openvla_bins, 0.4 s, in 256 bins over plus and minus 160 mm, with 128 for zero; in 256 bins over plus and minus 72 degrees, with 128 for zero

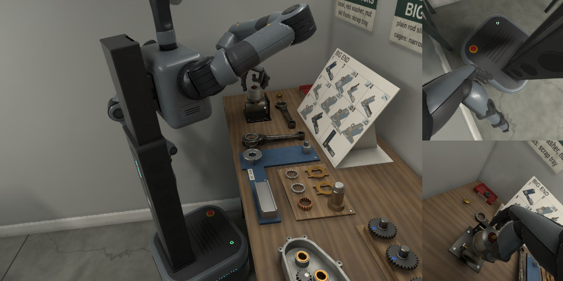R 184 -233 1240, 12 83 54, 98 -18 6, 61, tips 16 8 123, 27 84 125, 6 85 125, -13 42 58. L -267 257 1566, -56 83 6, -81 -53 -25, 96, tips 17 13 122, 29 -106 123, 6 -107 125, -18 -107 121. Base. Camera 1501, -12 -83 -54

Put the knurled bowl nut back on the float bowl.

130 97 115 127 117 121 177 128 128 128 128 128 128 128 128 128 128 127 132 128 128 128 128 128 128 255 128 128 128 128 128 128 128 128 128 128 128 128 128 128 128
